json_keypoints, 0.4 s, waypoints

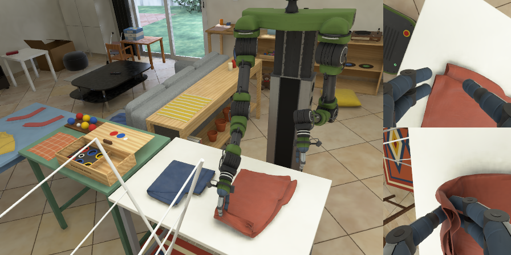R 821 -22 849, 46 8 -88, -87 -15 -47, 0, tips 0 -5 145, 12 10 148, -12 11 148. L 397 206 903, 6 2 -100, 93 36 7, 39, tips 0 28 145, 12 -27 147, -12 -28 147. Base. Camera 1599 426 1852, -69 -50 -52, -53 84 -9
{"right": {"points": [765.4, -30.7, 955.4, 829.3, -20.2, 853.9, 811.8, -23.1, 844.6], "thumb": [0.0, -4.8, 145.2], "index": [11.5, 10.1, 148.0], "middle": [-11.5, 10.7, 147.6]}, "left": {"points": [389.6, 202.9, 1022.6, 424.5, 216.3, 904.9, 369.8, 194.9, 900.9], "thumb": [0.0, 28.5, 145.4], "index": [11.5, -27.4, 146.5], "middle": [-11.5, -27.7, 146.6]}, "base": [0.0, 0.0, 0.000]}

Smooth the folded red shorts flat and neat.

{"right": {"points": [765.7, -30.8, 955.4, 829.6, -20.1, 853.9, 812.2, -23.1, 844.6], "thumb": [0.0, 25.8, 124.8], "index": [11.5, -17.0, 133.3], "middle": [-11.5, -15.4, 133.7]}, "left": {"points": [420.0, 170.8, 990.8, 440.5, 177.9, 871.4, 406.3, 165.0, 870.3], "thumb": [0.0, 17.3, 142.8], "index": [11.5, -18.4, 144.4], "middle": [-11.5, -18.7, 144.5]}}
